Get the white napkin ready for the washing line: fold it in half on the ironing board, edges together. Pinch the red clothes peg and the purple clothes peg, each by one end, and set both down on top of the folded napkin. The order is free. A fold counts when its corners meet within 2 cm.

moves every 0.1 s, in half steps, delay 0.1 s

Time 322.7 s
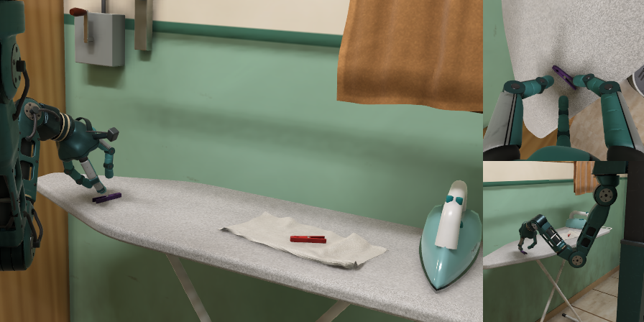C514 R427598554532586539444550434038t500473652i524514653m476514653e408602472

R500528500
R500524500
hold
R500504500
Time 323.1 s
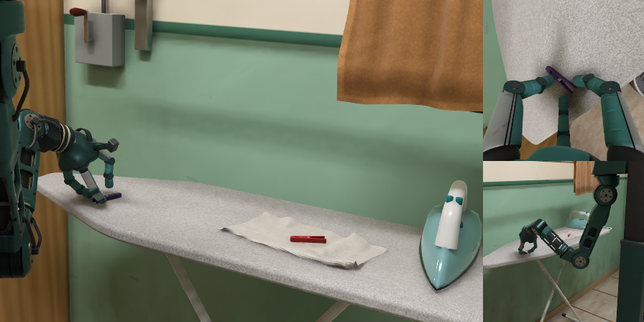C514 R427604554532586539444550434038t500473652i523514653m476514653e409604469

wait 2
Rt500504500i495497500m504497500
R500502500
Rt500504500m505497500
Rt500504501i495497500m505497500
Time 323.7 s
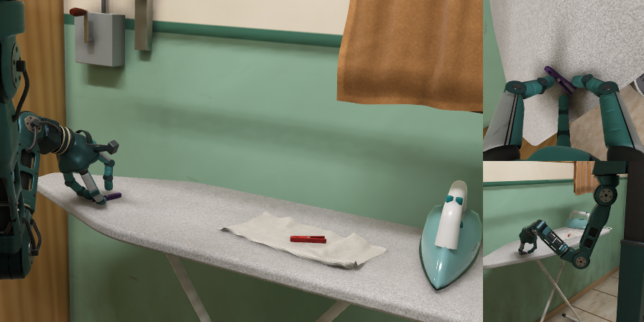C514 R427604554532586539444550434029t500477652i519511653m480511653e409604469

Rt500504500i495497500m505497500
Rt500505500i495497500m505497500
Rt500506500i495497500m505497500
Rt500505500i497498500m505497500
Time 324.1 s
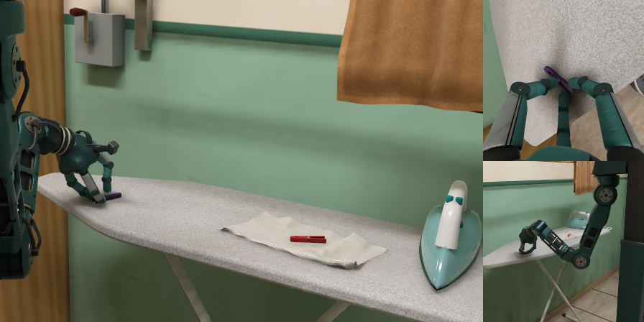C514 R427604554532586539444550434019t500481652i515509653m484509653e409604469

Rt500505500i499500499m500500499
Rt500505500m500500499
Rt500505500
Rt500505500
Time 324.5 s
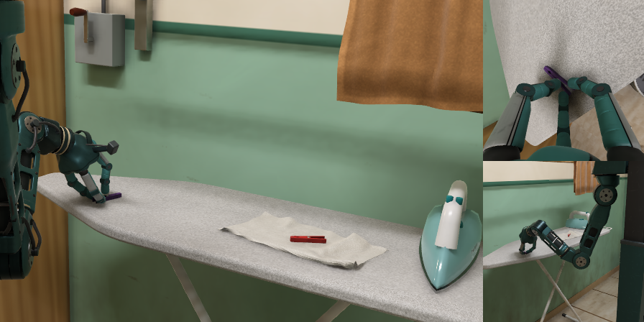C514 R427604554532586539444550434015t500488653i515509653m484509653e409604469

Rt500505500
Rt500505500
Rt500502499i497498499m504498499
Rt500504497i492496496m508495496
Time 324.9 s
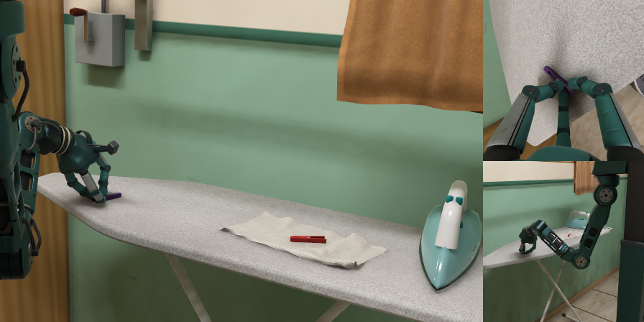C514 R427604554532586539444550434011t500493653i515509653m484509653e409604469

Rt500506495i488493493m513493493
Rt500508495i486492492m514492492
Rt500505497
hold
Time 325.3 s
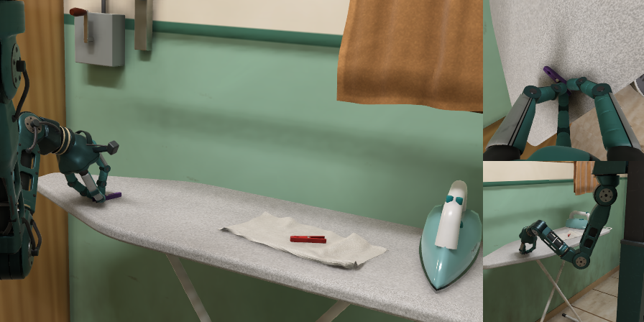C514 R427604554532586539444550435003t500500648i513507651m488507651e409604469

Rt500499501i491495496m508495496
Rt500494503i497498499m502499499
hold
hold
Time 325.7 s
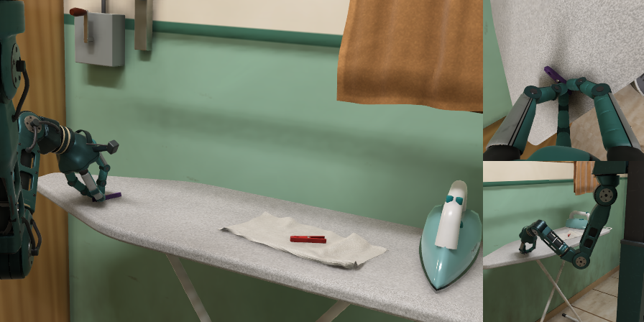C514 R427604554532586539444550435005t500496650i513507652m488507651e409604469

Rt500502499i493496496m507496497
Rt500507496i488493493m511493494
hold
hold
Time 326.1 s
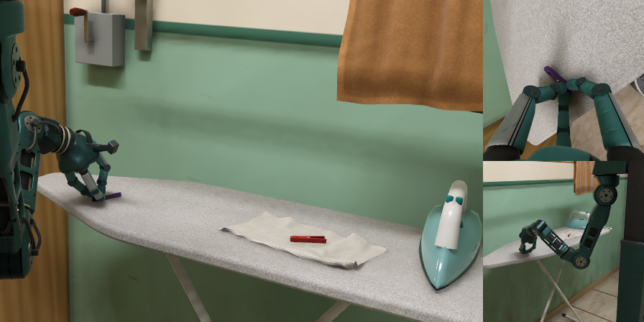C514 R427604554532586539444550435003t500499648i512507652m488507651e409604469

hold
Rt500497502i495497498m504498498
Rt500495503i497498499m502499499
hold
Rt500501500i493496496m507496497
Rt500506496i488493493m511493494
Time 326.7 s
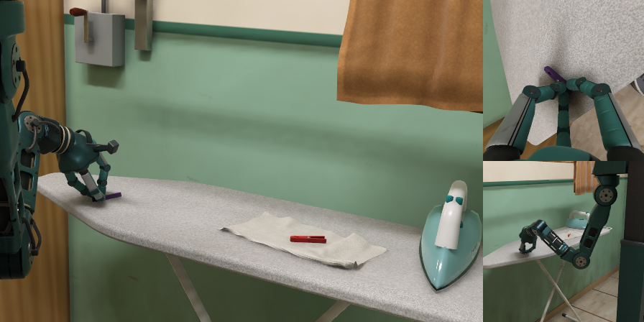C514 R427604554532586539444550435006t500495651i513507652m488507651e409604469

hold
hold
hold
Rt500497502i495497498m504498498
Rt500495503i497498499m502499499
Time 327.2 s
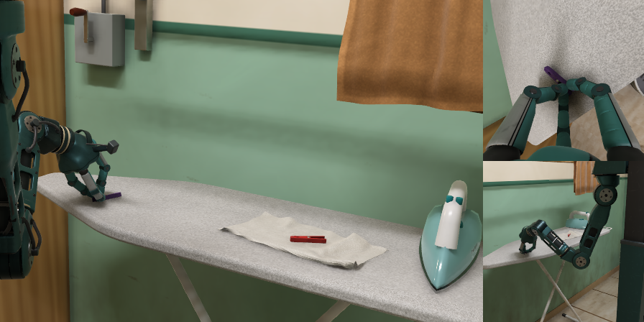C514 R427604554532586539444550435003t500499648i512507652m488507651e409604469

hold
Rt500501500i493496496m507496497
Rt500506497i488493493m511493494
hold
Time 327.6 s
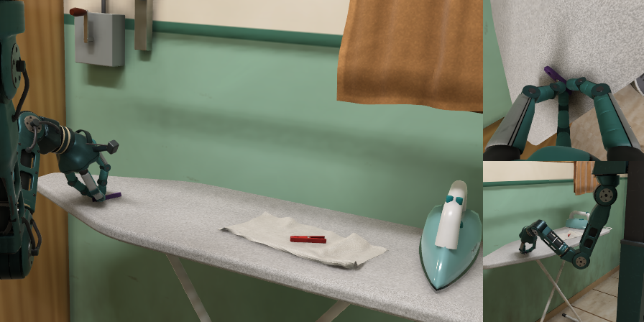C514 R427604554532586539444550435004t500497650i512507652m488507651e409604469

Rm512493493
hold
Rt500497502i495497498m504498498
Rt500495502i497498499m502499499
hold
Rt500501499i493496496m507496497
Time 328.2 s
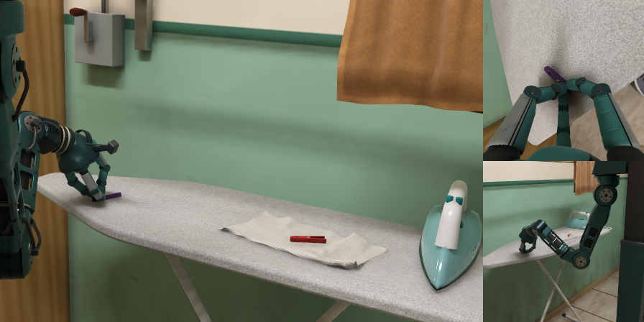C514 R427604554532586539444550435005t500496650i513507652m488507651e409604469

Rt500507497i488493493m511493494
R500504500t500507496m512493493
hold
R500506500t500500499i491495495m508495496
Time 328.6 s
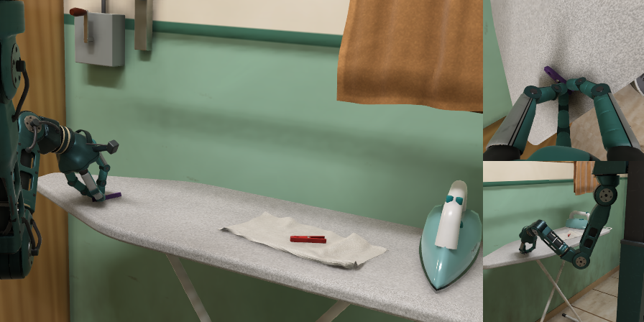C514 R427604554532586539444550435003t500499648i512507652m488507651e409604469

Rt500495503i497498499m502499499
Rt500495503
Rt500498502i495497498m504498498
Rt500504498i490494494m509495495
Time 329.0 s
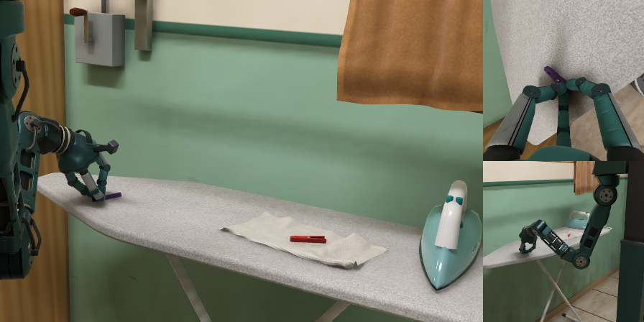C514 R427604554532586539444551435006t500495651i513507652m488507651e409604469

Rt500507496i487493493m512493494
hold
R500506500t500503498
Rt500499500i491495495m508495496
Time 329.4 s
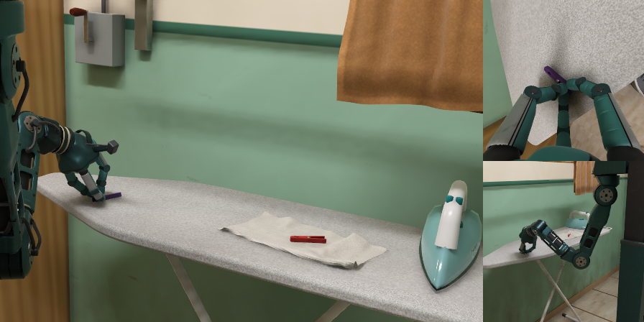C514 R427604554532586539444551435003t500499648i513507652m488507651e409604469

Rt500495502i497498498m502499499
R500498500
R500486500t500499500i494496496m505497497
R502470501t500505498i489494494m511494494
R500458500t500507497i488493494m512493493
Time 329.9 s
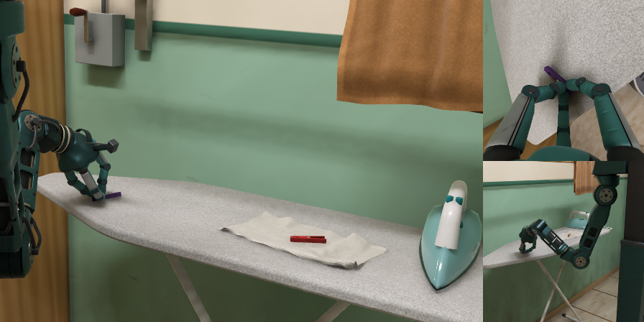C514 R427602554532587538444550434005t500495650i512507651m487507652e408603471

R500460500
R500470500t500503498
R500482500i488493493
hold
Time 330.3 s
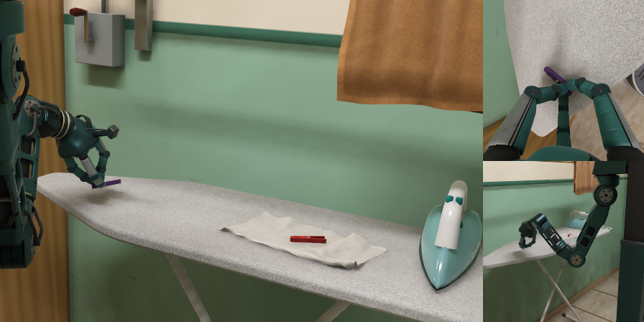C514 R427595554532586539444550434003t500499648i512507652m487507652e407601475

hold
hold
hold
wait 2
R517498496500502500500
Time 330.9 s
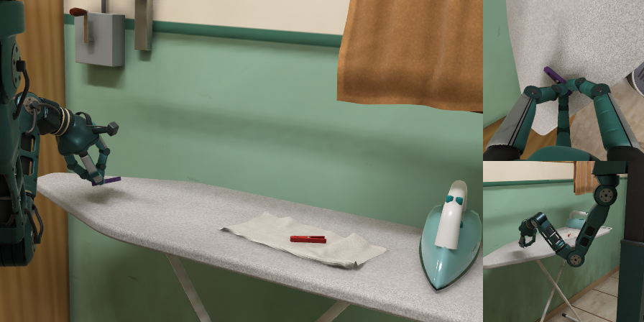C514 R427594554532586539444550434003t500499648i512507652m487507652e407601476

R536496490499506502500t500496502i496498498m505497498
R562492483497512501500t500495503i498499499m503498499
R581488477497516501500
R595486474499518502500t500501500i494496497m507496496
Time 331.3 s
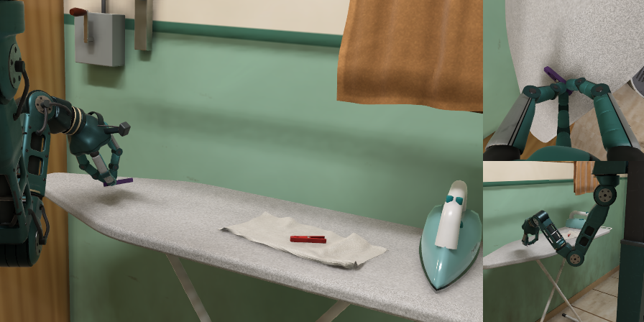C514 R439593550534587535438549438006t500495651i512507652m487507652e411601476

R600486471499518502500t500506496i489493493m512493492
R601484469498520499500t500507496
R601486469498520499500t500505497
R600488471500520500500
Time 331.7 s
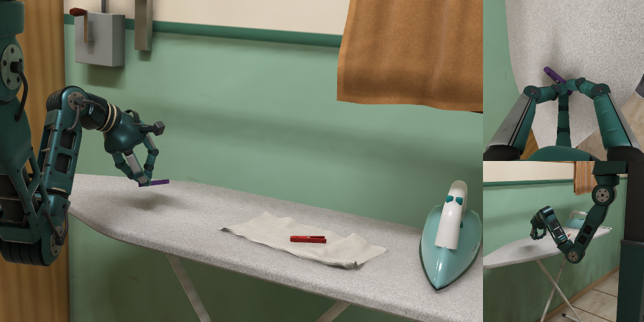C514 R460590544538588529430548447003t500499648i512507651m487507652e420600478

R600492471500520500500t500497502i496498498m505497498
R596498472500520500500t500499501i492496496m509495496
R596504472501518498500t500503498i488493493m512493493
R594508471499518497500
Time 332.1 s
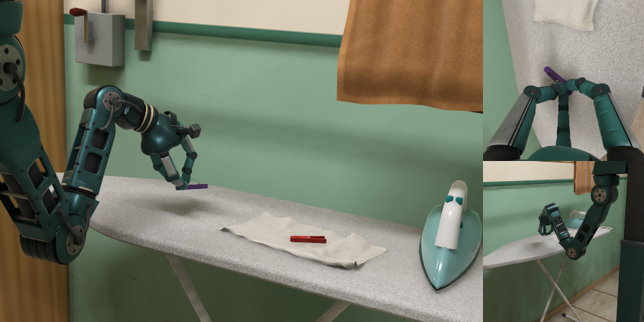C514 R481589537541588524423548458004t500498649i512507651m487507652e429599478

R593512473499518497500
R591514474501518498500
R591514472501518498500t500502499
R593514473501518498500
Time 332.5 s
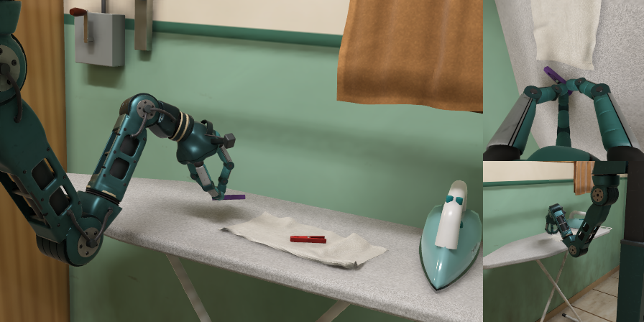C514 R501592531544588518418548468003t500499648i512507651m487507652e436598477

R591516474501518496500t500499500i492495495m509495495
R584520476501516496500t500495502i498499499m503498498
R572522478501514496500
R546528485t500498501i496498498m505497497
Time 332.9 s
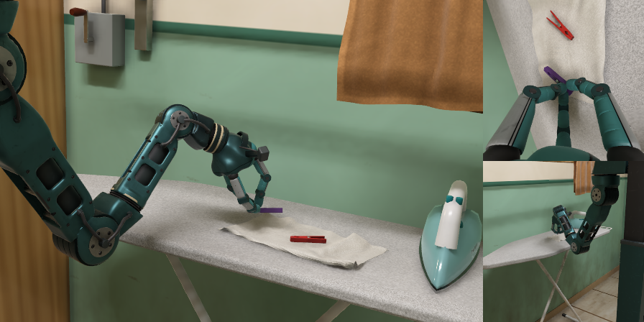C514 R521597525548587513416550479006t500495650i512507651m487507652e443596475

R519534494501504498500t500504498i491495495m510494494
R504534500t500507497i488493493m512493493
R500526500
R498516499
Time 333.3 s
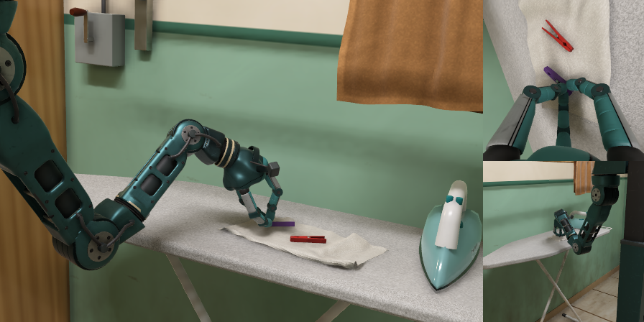C514 R522603524548587512416550480003t500499648i512507651m487507652e442597473

Rt500499500i492495496m509495495
Rt500502499i488493494m512493493
Ri488493493
Rt500503498
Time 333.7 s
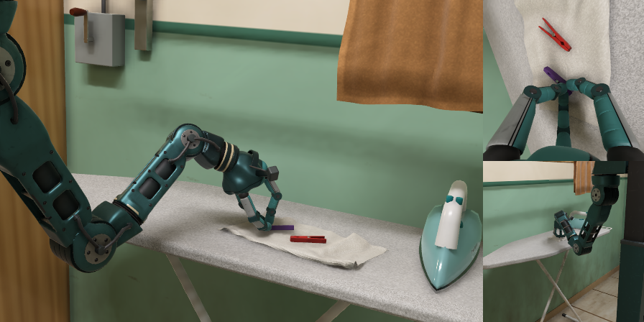C514 R522603524549587512416550480003t500499649i512507652m487507652e441598473

hold
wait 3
R500498500
Rt500495501i494497495m507496495
R502496501t500478505i510506500m491505500
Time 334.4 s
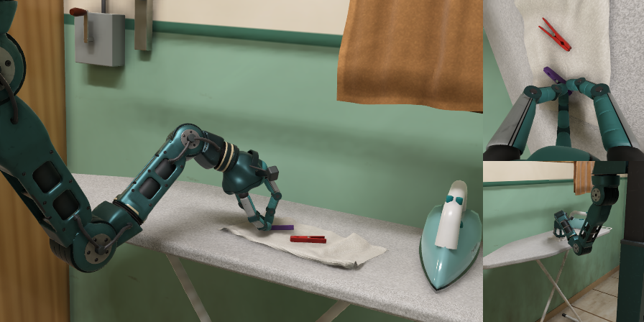C514 R522603524549587512416550480003t500499648i512507651m487507652e441598473

Rt500460505i525514502m476514501
R500496500t500466503i529516502m473516501
Rt500474500
Ri511506500
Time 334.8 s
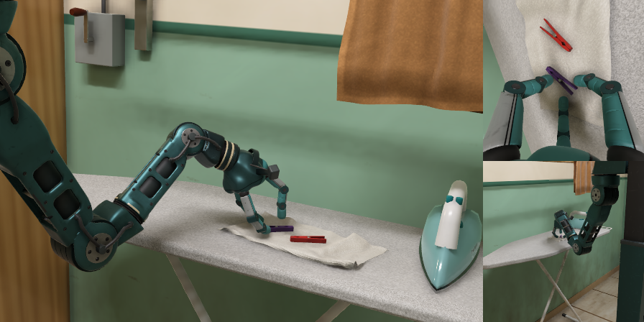C514 R522602524548587512416550480066t500460653i537521653m464521652e442597473

R500494500m496502500
R497478501
R495462502
R486446510499502502500
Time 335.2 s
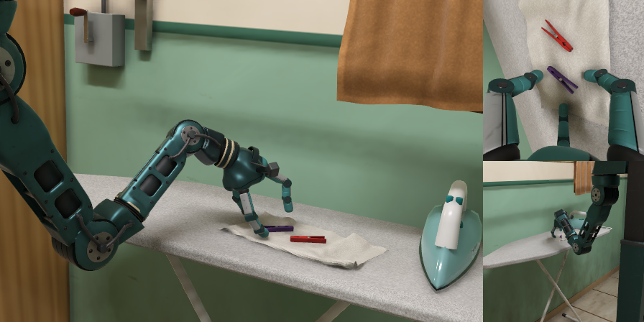C514 R522599524549587512416550480076t500454653i540523653m460523652e443596474

R474440518499506502500
R453456536499512502500
R432478551499518502500
R419492562499522502500
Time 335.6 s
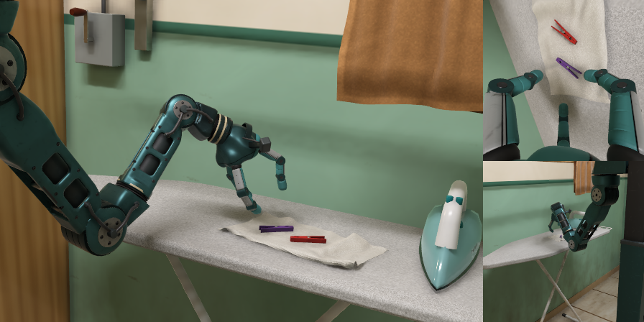C514 R514589530548587509414549485076t500454653i540523653m460523652e442592484

R416498565500522500500
R417500563500522500500
R419500562499522502500
R419500564499522502500
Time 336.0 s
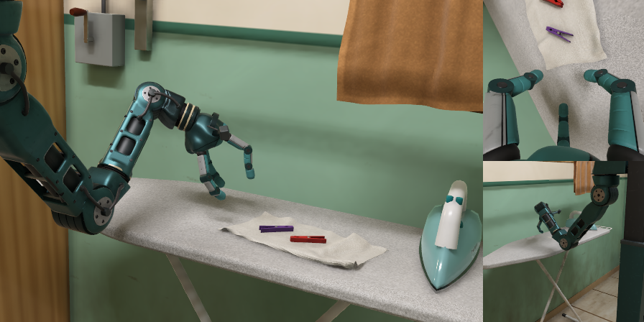C514 R497589543549587501413549499076t500454653i540523653m460523652e433587495

R417500563498522499500
R419500562498522499500
R425500557500520500500
R441500544500516500500
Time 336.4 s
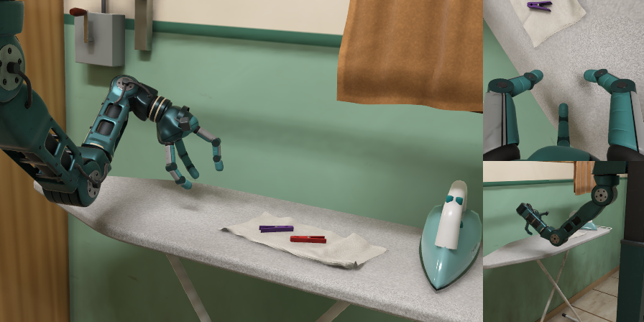C514 R480589557549587492414549513076t500454653i540523653m460523652e425577507

R462500528500510500500
R482500515
hold
hold
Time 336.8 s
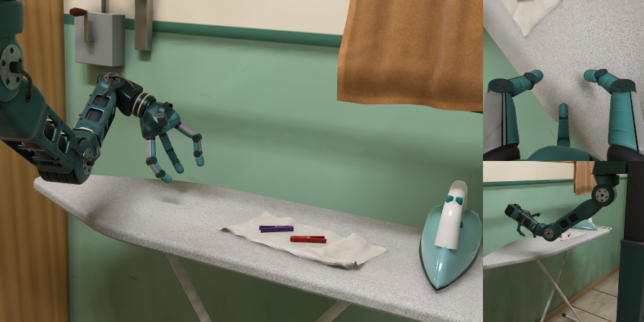C514 R472589562549587489415550519076t500454653i540523653m460523652e422573511

hold
R491502495505502498500
R482504491510502495500
R466508487516504491500
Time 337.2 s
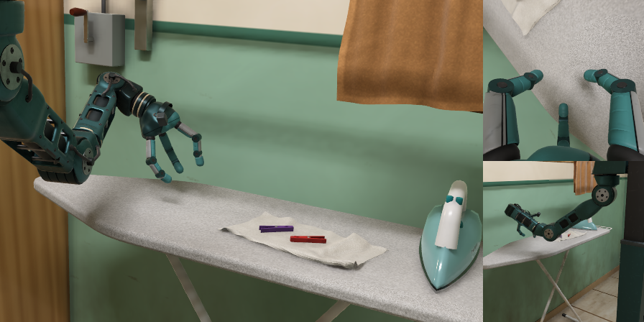C514 R471589561549587491416550521076t500454653i540523653m460523652e421575509

R455512483521506489500
R446514478526506488500
R444514477528506489500
R446514478528506489500
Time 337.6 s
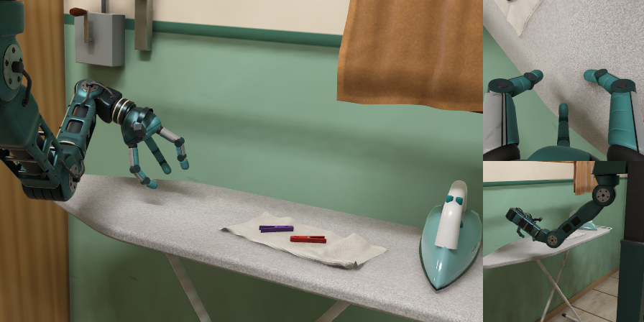C514 R462591558556583504421552532076t500454653i540523653m460523652e414584502

R454512481525506490500
R464510487517504494500
R478506492510504495500
R489502496505502498500
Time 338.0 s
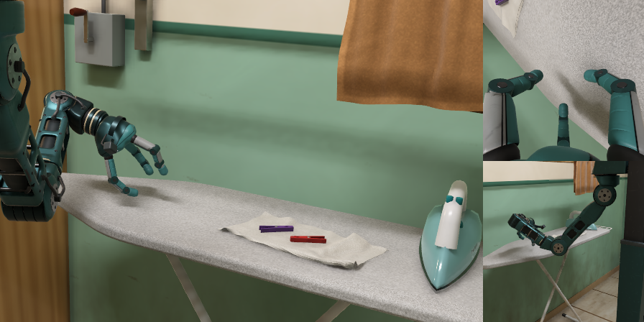C514 R453594555562577515426551543076t500454653i540523653m460523652e409589496

hold
hold
hold
R518500498499500502500
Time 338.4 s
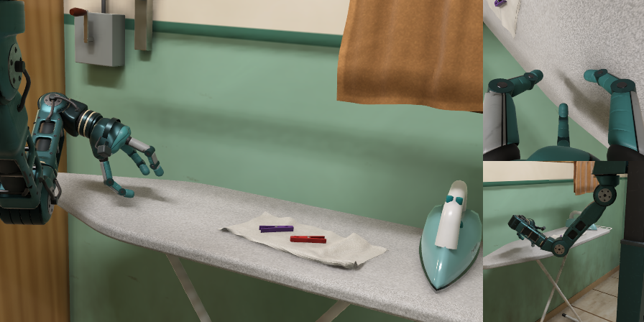C514 R452594555562577516426551544076t500454653i540523653m460523652e409589496

R538498495501500503500
R566496488502500505500
R587496485502500505500
R598494483502502505500
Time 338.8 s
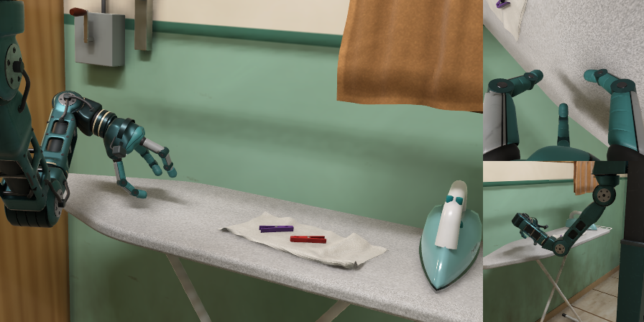C514 R464593553560578516425548545076t500454653i540523653m460523652e415590494

R600494484502502505500
R602492485502502507500
R603494483502500507500
R603494483504500506500
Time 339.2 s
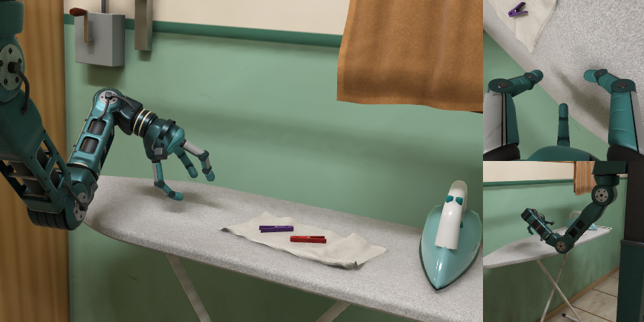C514 R486592549556581517423544546076t500454653i540523653m460523652e427589494

R603494483504502506500
R603492483502502505500
R600494484502500505500
R587506483502500505500
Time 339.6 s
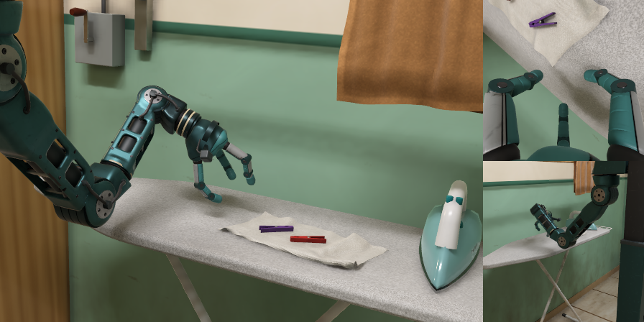C514 R508591545552583518421539548076t500454653i540523653m460523652e439586494

R571518482
R551528485
R530534488
R515532493
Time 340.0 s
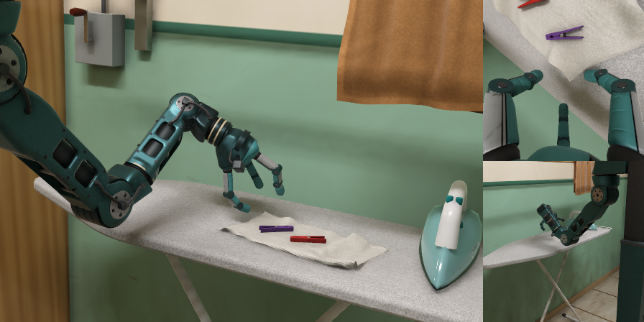C514 R519596542551584518421537548076t500454653i540523653m460523652e445586491

R503526497
R496514494
R493504491
R490500488
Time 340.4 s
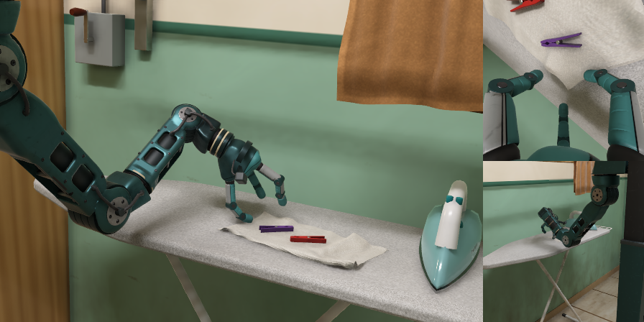C514 R519600540551584519421538548076t500454653i540523653m460523652e444588489

R490498488
R492484493
R492466499
R467460507
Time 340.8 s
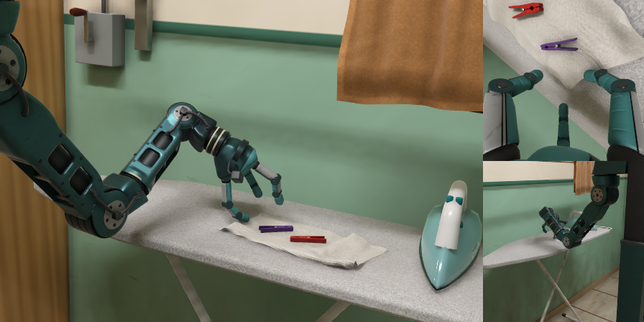C514 R517596539551584519421538548076t500454653i540523653m460523652e443588489

R439466516499500497500
R415482522498500495500
R402496523496500492500
R395504523496498492500
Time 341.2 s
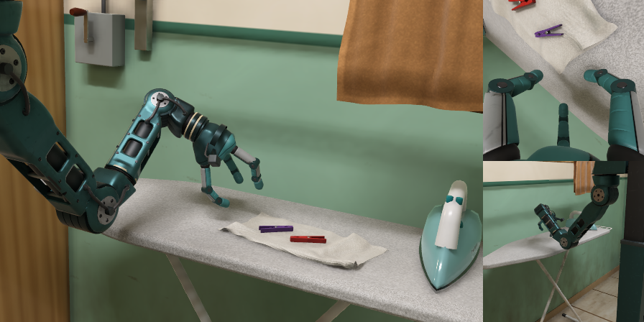C514 R501592543554582518422541548076t500454653i540523653m460523652e435589491

R397504524498498495500
R397504524498500495500
R397504524498500495500
R397506524498500495500
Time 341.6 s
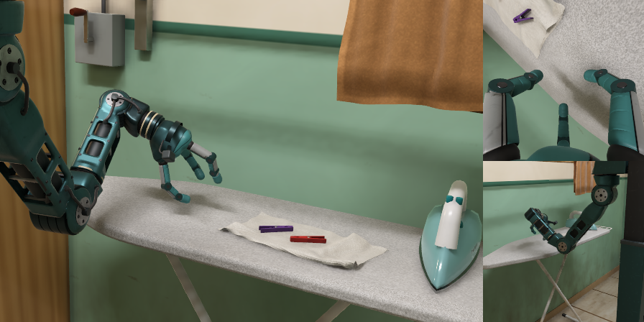C514 R479593548558580517424546546076t500454653i540523653m460523652e423591493

R397506524498498495500
R400506522496498494500
R409504521498500495500
R432502517499500497500
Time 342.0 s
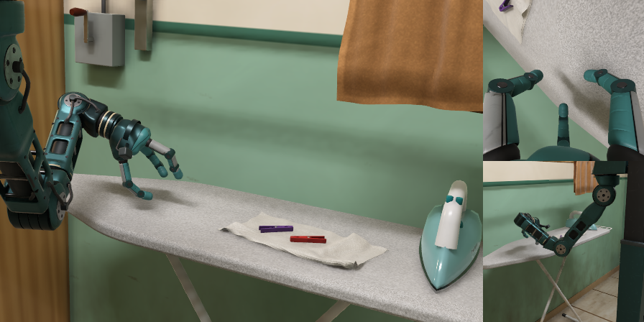C514 R458594553562577516426550545076t500454653i540523653m460523652e412590495

R455502511499500497500
R479502505
R493500502
hold
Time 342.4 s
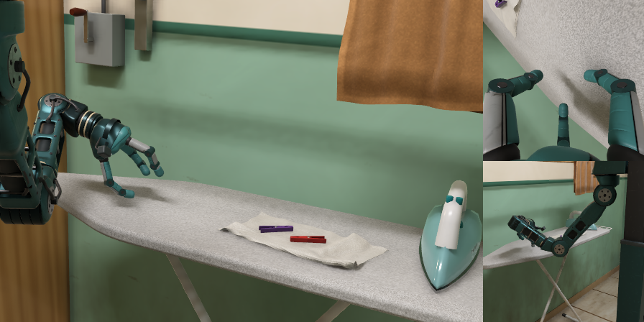C514 R452594555563576515427551545076t500454653i540523653m460523652e409589496

hold
hold
hold
hold
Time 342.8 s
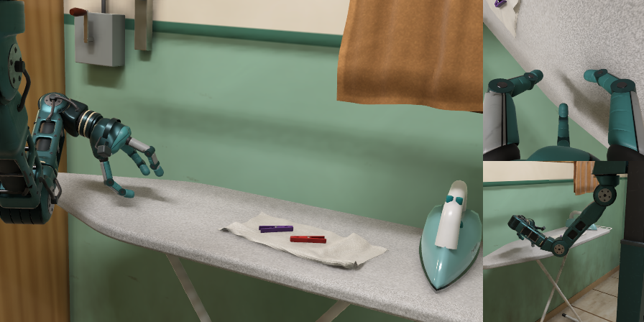C514 R452594555563577515427551545076t500454653i540523653m460523652e409589496

hold
hold
hold
hold
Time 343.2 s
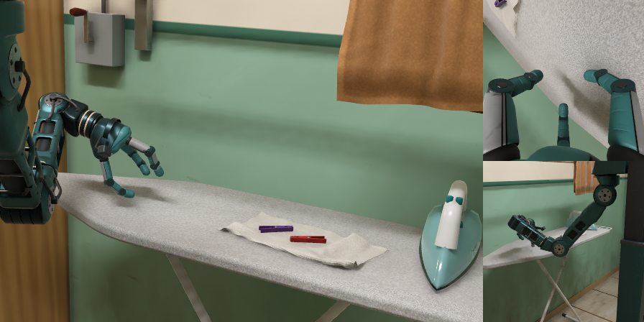C514 R452594555563577515427551545076t500454653i540523653m460523652e409589496

done
